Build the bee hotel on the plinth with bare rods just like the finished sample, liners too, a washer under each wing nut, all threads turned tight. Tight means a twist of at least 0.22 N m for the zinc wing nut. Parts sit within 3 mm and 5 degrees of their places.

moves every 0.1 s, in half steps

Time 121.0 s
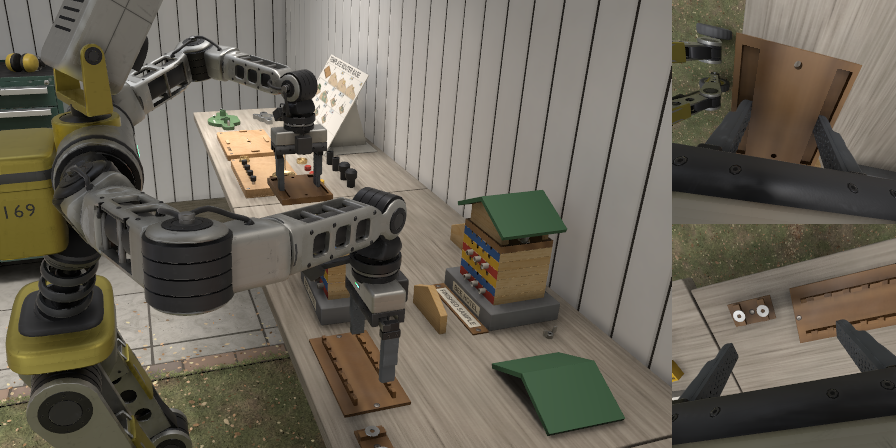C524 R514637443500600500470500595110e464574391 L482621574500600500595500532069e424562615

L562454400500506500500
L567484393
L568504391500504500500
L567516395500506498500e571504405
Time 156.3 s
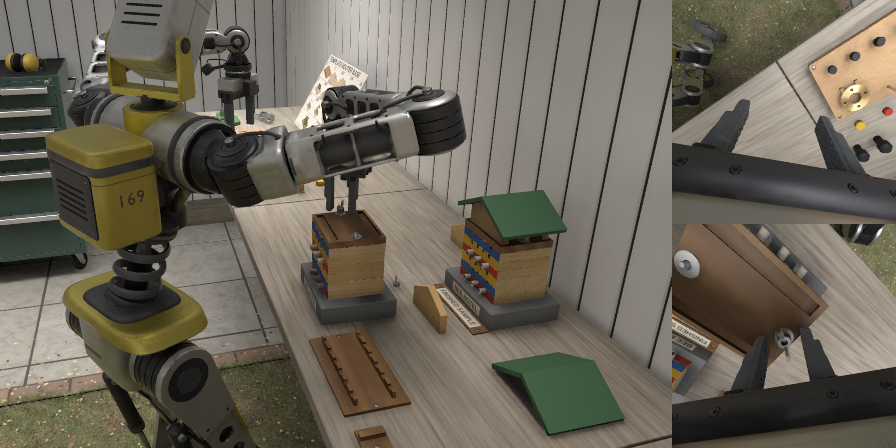C524 R503625547500600500407500537036e536562483 L439612652500600500548500588074e370563632

R477490484500486500500
R457482473500470500500
R453486484500462500500
R461496509500462500500
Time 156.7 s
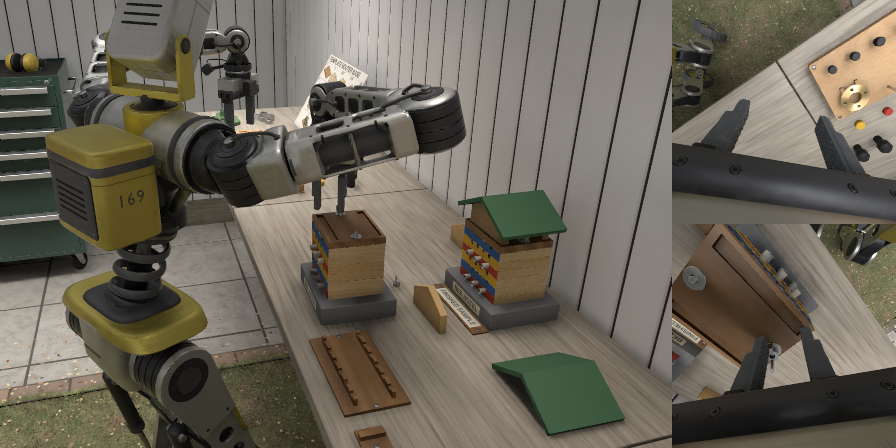C524 R497623544501600501402500520036e536561483 L439612652500600500548500588074e370563632

R475500533500462500500
R494500546500462500500
R517500540500462502500e500500522
R536500518500462500500
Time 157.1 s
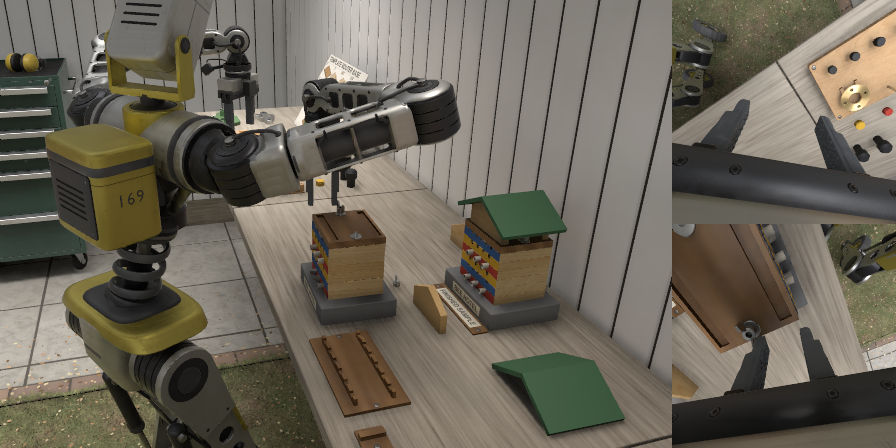C524 R495623551500600500400500492036e535560492 L439612652500600500548500588074e370563632

R542500485500464500500
R538502459502464500500
R521502446500462500500
R498502441498462498500
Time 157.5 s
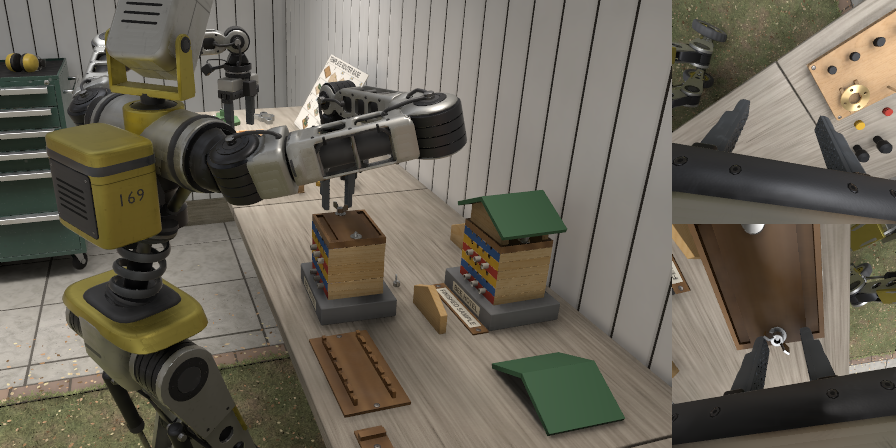C524 R501623545500600501406500465036e536564481 L439612652500600500548500588074e370563632

R477500463500462498500
R463500488500462500500
R462502515498462500500
R472502535498464500500
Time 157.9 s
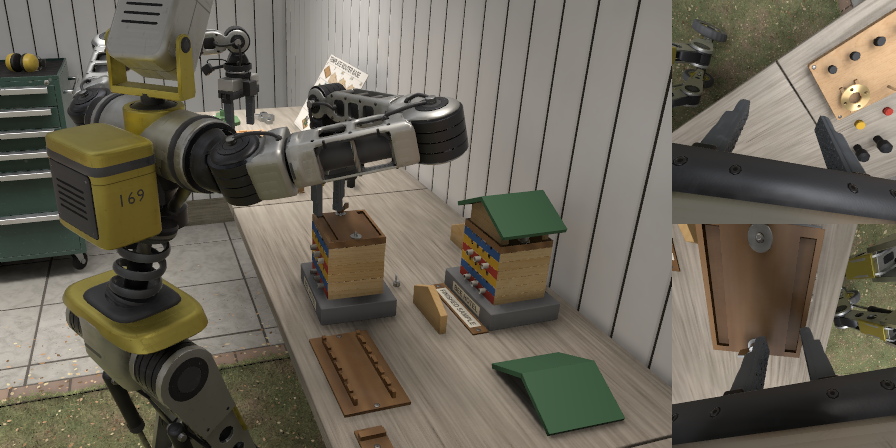C524 R496623541501600500420501441036e537564482 L439612652500600500548500588074e370563632

R495500541500462502500e497492541
R522500531500462500500
R544500509502462500500
R554500486502464500500
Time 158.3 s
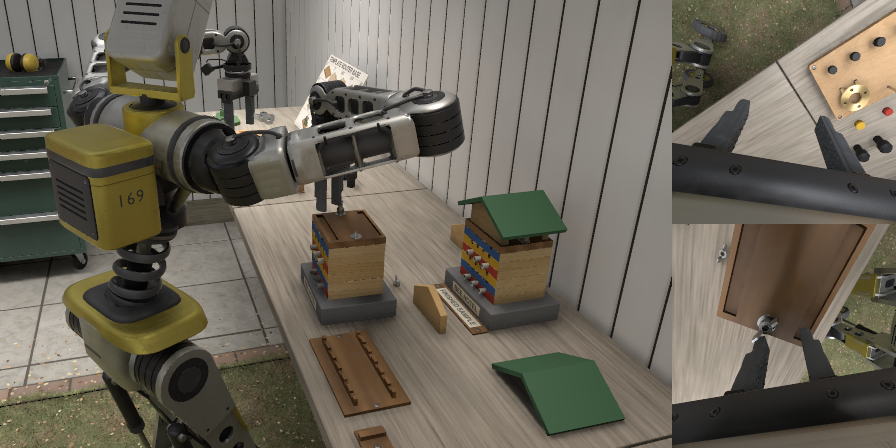C524 R499623547500600500439500420035e537564485 L439612652500600500548500588074e370563632

R547500465500464500500
R531500454500464498500
R499500460500462498500
R473500472498462500500
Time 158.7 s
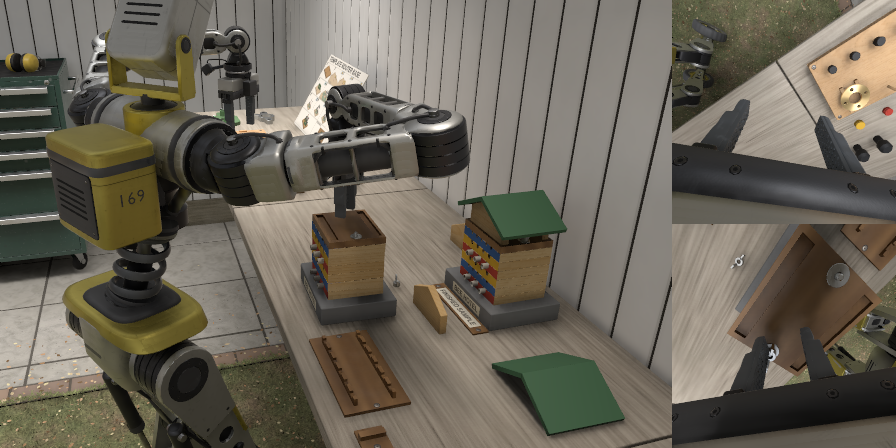C524 R505623539501600501463501407036e537568474 L439612652500600500548500588074e370563632

R458502493498462500500
R458502515500462500500
R475500533500462500500e502486546
R505500538500462500500
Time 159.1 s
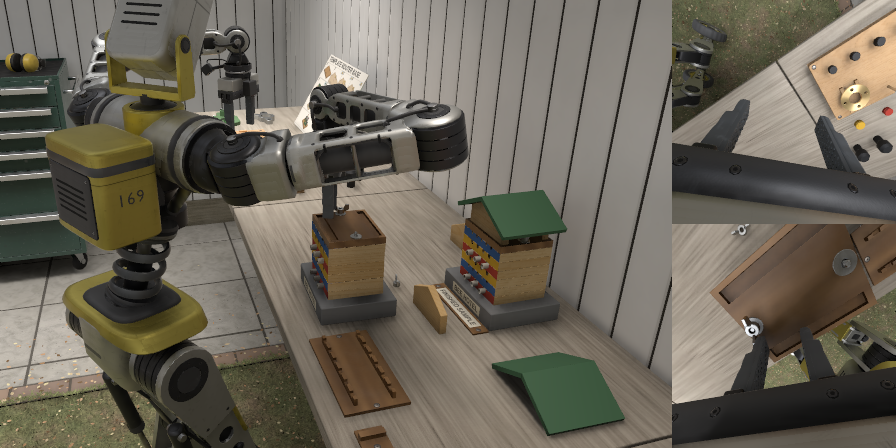C524 R498623541501600500490500400035e537566480 L439612652500600500548500588074e370563632

R534500533500462502500
R554500521500462500500
R559500500502464500500
R549500477500464500500
